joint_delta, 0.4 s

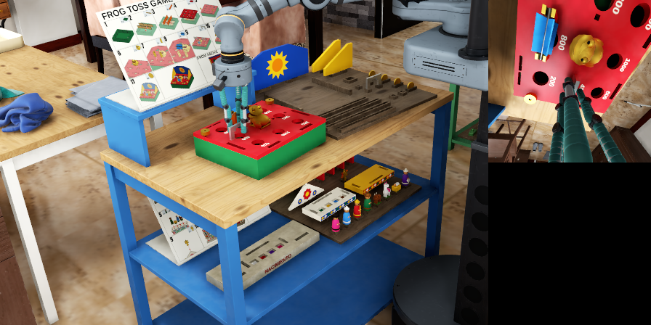R joints -16 -44 77 36 -22 78 64, 473 494 105, 1 1 -100, -44 -90 -1, 29. Torso joints 853. Base. Camera -751 1508 816, 68 -57 -46, -67 -74 -8

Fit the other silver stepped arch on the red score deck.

R504495469513492521494500
